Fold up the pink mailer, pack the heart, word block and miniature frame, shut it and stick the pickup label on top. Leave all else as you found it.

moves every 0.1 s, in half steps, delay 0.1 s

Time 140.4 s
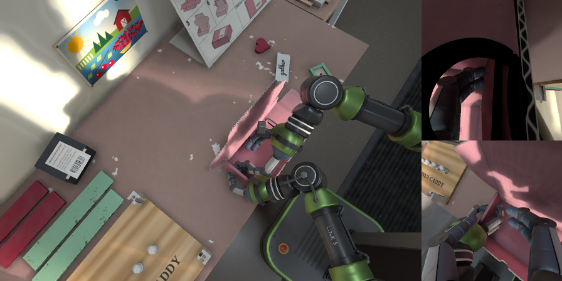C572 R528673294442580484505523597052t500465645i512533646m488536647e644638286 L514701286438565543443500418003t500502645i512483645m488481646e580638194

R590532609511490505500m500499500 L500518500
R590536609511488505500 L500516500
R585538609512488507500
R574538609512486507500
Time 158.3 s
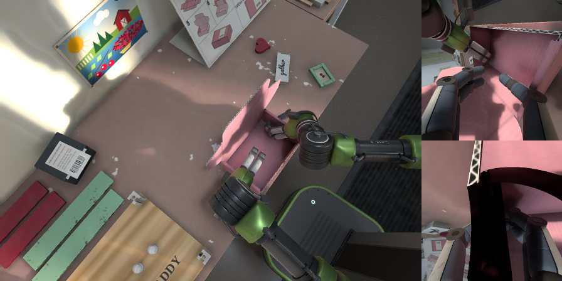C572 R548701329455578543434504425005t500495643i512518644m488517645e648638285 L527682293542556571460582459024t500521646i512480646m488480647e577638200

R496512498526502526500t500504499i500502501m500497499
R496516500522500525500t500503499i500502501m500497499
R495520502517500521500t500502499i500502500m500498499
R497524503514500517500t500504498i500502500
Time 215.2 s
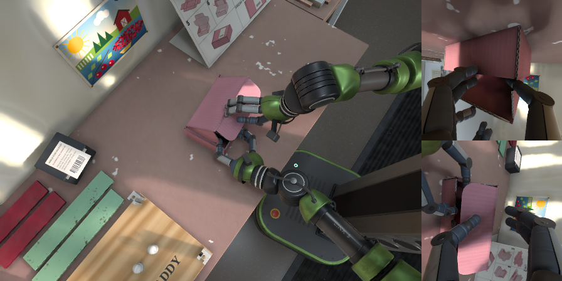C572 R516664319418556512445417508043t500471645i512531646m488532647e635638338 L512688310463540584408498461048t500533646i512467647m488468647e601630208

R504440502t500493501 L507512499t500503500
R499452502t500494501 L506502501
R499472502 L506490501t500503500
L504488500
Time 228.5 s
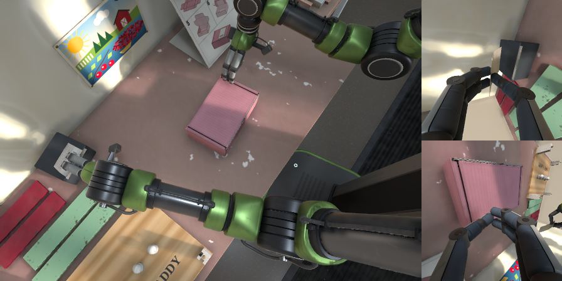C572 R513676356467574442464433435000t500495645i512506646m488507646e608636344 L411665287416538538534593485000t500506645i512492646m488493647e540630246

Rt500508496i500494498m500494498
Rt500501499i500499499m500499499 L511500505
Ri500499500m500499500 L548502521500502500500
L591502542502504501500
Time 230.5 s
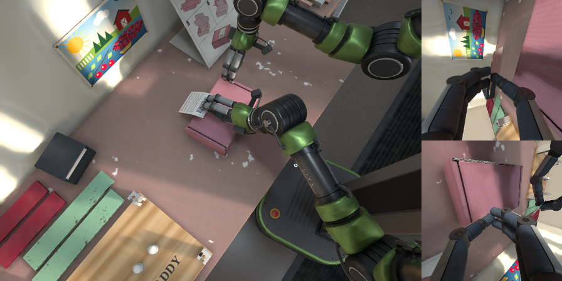C572 R513676356467574442464433435000t500496644i512506646m488506646e608636344 L500667328418534546530594484000t500506645i512492646m488493647e583638227

R493504490503500499500 L608532543499504497500
R487506481505500498500 L567544521496502494500
R479508473506498496500 L538552503491502485500
R476508470508498497500 L524556495486502477500
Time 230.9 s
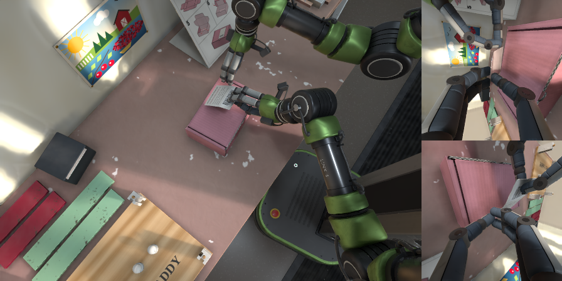C572 R511677354468575443463434434000t500496644i512506646m488506646e607635343 L516672334419536546531593482000t500506645i512492646m488493647e581638226

R476508470508498497500 L520556494481502468500
R478508471506498496500 L518552493477500462500
R485506480 L515538496482500470500
L509520500
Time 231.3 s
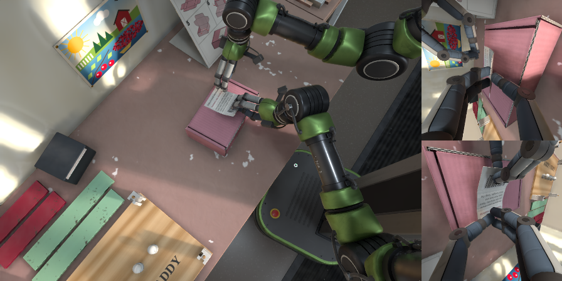C572 R507678349471578445463438431000t500496644i512506646m488506646e603635343 L519681333427554542547584473000t500506645i512492646m488493647e580638229

hold
hold
hold
R495522476
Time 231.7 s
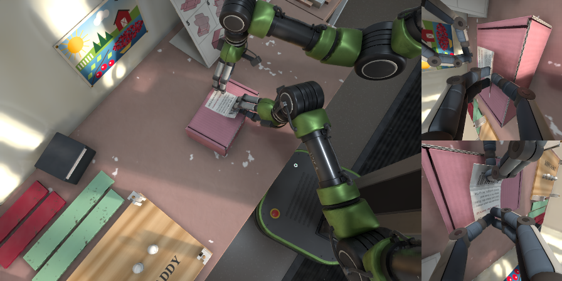C572 R506678348471579446462438431000t500496644i512506646m488506646e602634342 L519683333430558541551581471000t500506645i512492646m488493647e580638231

R488544458
R490558458
R496558474
R500542489
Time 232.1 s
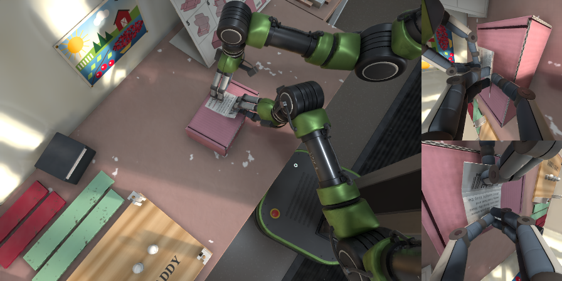C572 R504685343471579445462438431000t500496644i512506646m488506646e602634341 L519683333430559541551581471000t500506645i512492646m488493647e580638231

Rt500502500i500498499m500498499
Rt500502500i500495498m500495498 Lt500493497m500509496
R503516497500500500500t500501501i500495498m500496498
R503514497t500500501
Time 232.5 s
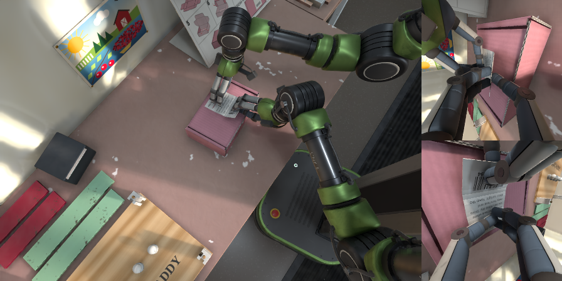C572 R504687343471578445463438431000t500502642i512508647m488508647e602634341 L520683333430558541551581471000t500506646i512493646m488493647e580638232

hold
Lt500496499i500503499m500504498
L503498499t500499500i500499500m500501500
Lt500502500i500498500m500498500
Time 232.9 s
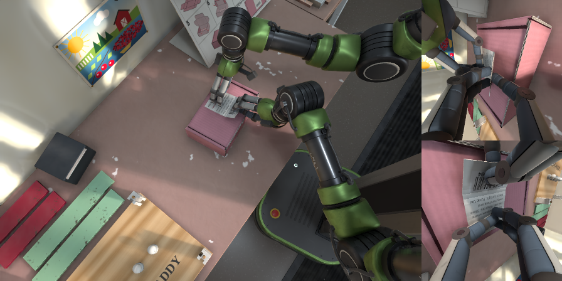C572 R504687343470578445463438431000t500503642i512508647m488508646e602634341 L520683333430558541551581471000t500506646i512493646m488493647e580638232

L503498499t500503500i500497500m500497500
L504498500t500504499i500496500m500496500
Lt500509499i500492500m500492500
Lt500511499m500492500
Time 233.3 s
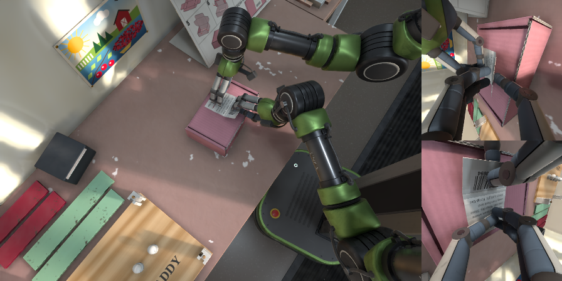C572 R504687343470578445463438431000t500503642i512509647m488508646e602634341 L519683333430558541551581471004t500511646i512489646m488490647e580638231

Lt500509499
L504500500t500506499m500497500
hold
Lt500501499
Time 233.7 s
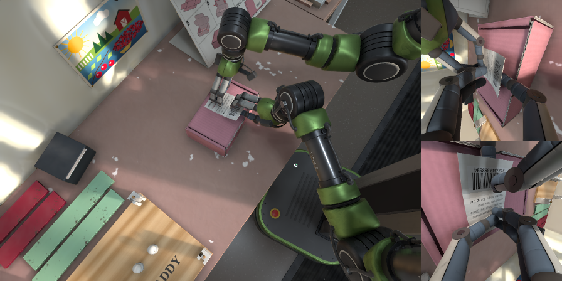C572 R504687342471578445463438431000t500503642i512509646m488508646e602634341 L519682333430558541550581471021t500521645i512483646m488483647e580638232

Lt500500499
L507500499497500497500
L510500498t500498500
L512498497496500494500
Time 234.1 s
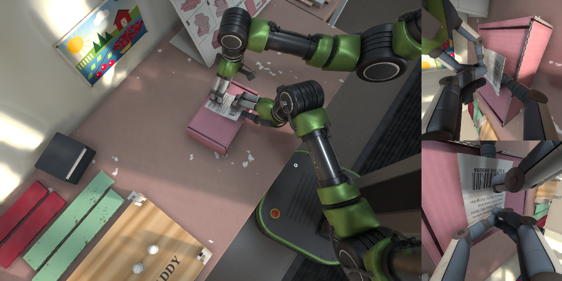C572 R504687342470578445463438431000t500503642i512509646m488508646e602634341 L519682333430559541551581471021t500522645i512483646m488483647e579638232

L513498495496500494500t500497500
L513496495496500494500
L514498493496500494500t500498500
L516498494496500494500t500498500
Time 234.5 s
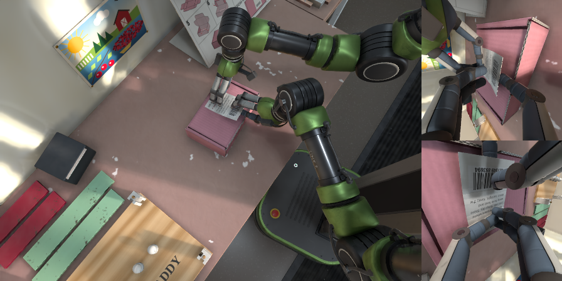C572 R504687342471578445463438431000t500503642i512509646m488508647e602634341 L520682332432561539553579469019t500519646i512483646m488483647e579638232

L518498493496500494500
Lt500498499
hold
hold
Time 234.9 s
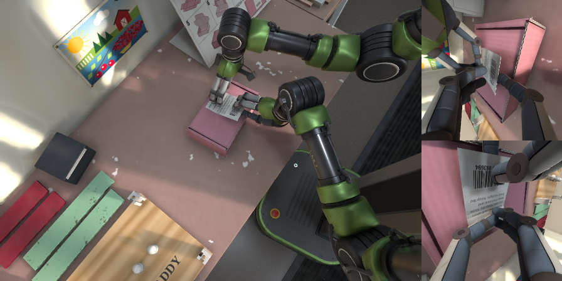C572 R504687342471578445463438431000t500503642i512509647m488509647e602634341 L521682332433564539555577468017t500517646i512483646m488483647e579638232

Lt500500499
hold
hold
L510500498
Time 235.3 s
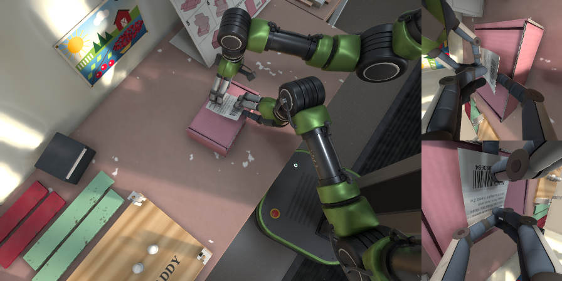C572 R504687342470578445463438431000t500503642i512509647m488509647e602634341 L522682331434564538556577468017t500517645i512483646m488483647e579638232

L508500497
L510502498t500501501
L510502498
L510502498
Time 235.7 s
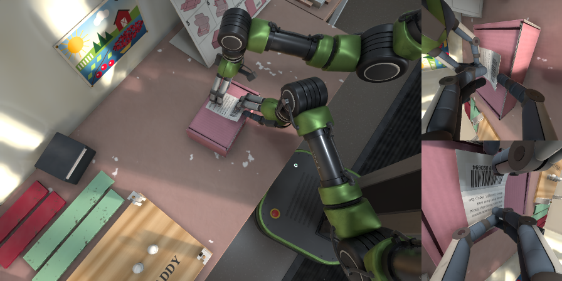C572 R504687342470578445463438431000t500504642i512509647m488509647e602634341 L523681331434564538556577468017t500518645i512483646m488483647e580638232

L510500498
hold
hold
L504502500
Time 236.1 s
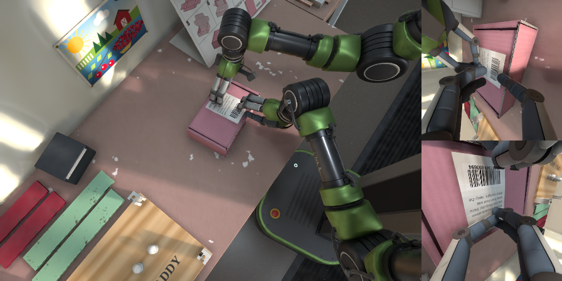C572 R504687342470578445463438431000t500504642i512509647m488509647e602634341 L524681330434564538556577468018t500518646i512483646m488483647e580638231

hold
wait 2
L523502488504500506500
R504508500 L542506475508500512500
R504488500 L556526466
